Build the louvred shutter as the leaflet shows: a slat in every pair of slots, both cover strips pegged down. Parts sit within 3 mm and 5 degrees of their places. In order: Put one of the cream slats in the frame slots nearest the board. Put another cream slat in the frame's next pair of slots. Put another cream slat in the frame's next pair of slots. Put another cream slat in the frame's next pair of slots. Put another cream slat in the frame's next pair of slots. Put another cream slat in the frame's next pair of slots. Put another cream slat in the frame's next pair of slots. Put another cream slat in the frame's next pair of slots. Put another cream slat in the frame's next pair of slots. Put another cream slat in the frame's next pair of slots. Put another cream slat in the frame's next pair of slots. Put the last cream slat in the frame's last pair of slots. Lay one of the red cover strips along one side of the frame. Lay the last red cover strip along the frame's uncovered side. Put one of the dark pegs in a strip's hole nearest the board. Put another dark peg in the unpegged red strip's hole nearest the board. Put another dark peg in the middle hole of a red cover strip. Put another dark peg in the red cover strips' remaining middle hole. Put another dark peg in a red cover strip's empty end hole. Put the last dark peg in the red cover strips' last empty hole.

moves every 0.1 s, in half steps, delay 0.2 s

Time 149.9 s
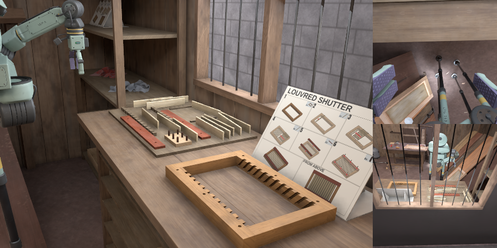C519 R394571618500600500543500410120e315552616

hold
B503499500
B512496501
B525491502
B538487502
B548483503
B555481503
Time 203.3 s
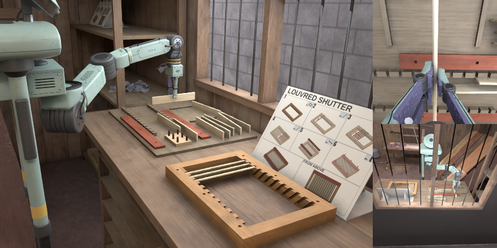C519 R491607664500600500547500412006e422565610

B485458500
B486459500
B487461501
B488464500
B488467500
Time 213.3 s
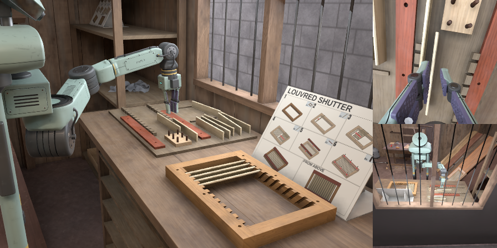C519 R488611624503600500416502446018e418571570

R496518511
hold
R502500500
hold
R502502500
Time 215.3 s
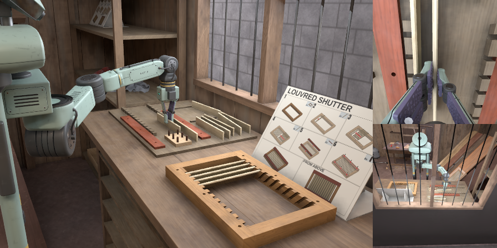C519 R486625630500600500412500452007e419578571

hold
hold
R500486500
R500468500e505476495
R500440498
R504424491500496498500
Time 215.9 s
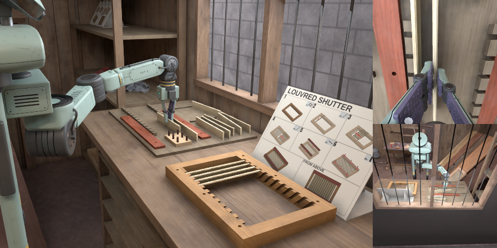C519 R486622630500600500412500452006e419576571

R521424456503486495500
R537442418506474490500e456470496
R547470391510468490500e444480496
R551492382509464488500e452488497
R554504377509462488500e469490497
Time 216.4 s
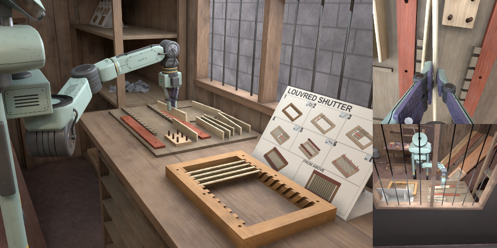C519 R492607616505600506421507439006e413568569

R554506375509462488500e485486495
R554504375510462490500e503478493
R555504373510462490500e519472492
R555504373512462491500e541468491
R554504375515462493500e559464487
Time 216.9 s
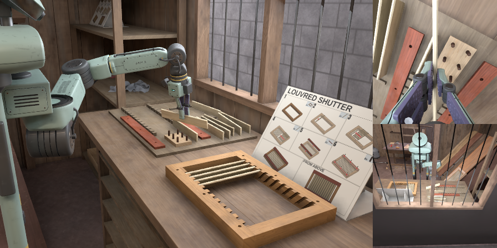C519 R506608584511598519447522418006e410563568

R553504379515464495500e580486490
R553504379513464495500e597494486
R554504375513462495500e611484475
R552502377516462496500e617468457
R554502375516464498500e628468442
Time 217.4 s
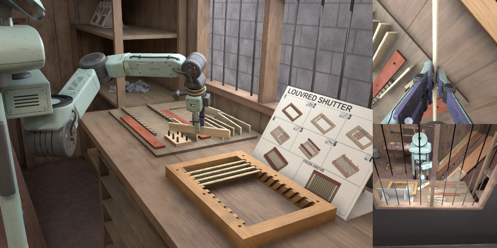C519 R519609553506593535478536409006e431557564

R551502380516464500500e630476429
R551502380516464500500e629484419
R552502375516462500500e630494405
R552502375516462500500e626504394
R551504380515464503500e613512384
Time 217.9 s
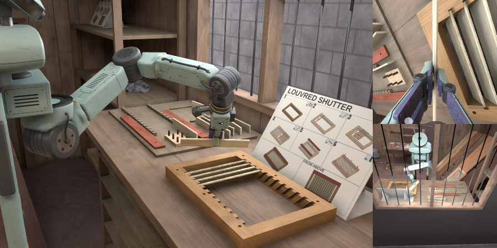C519 R533609520492587549508550414006e466552544

R552506375515464503500e604504363
R547510383515466505500e583492350
R540516397513472503500e565492354
R533524419509478502500e546504379
R521530450504486501500e528514426
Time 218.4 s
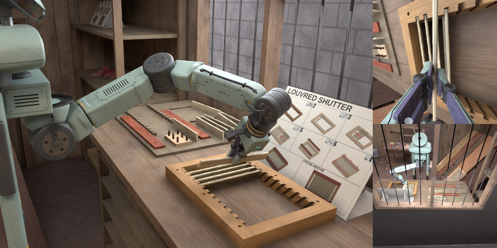C519 R545611490471578555531562428006e490552509

R512530473502494500500
R505520493
R500508498500500500500
hold
hold
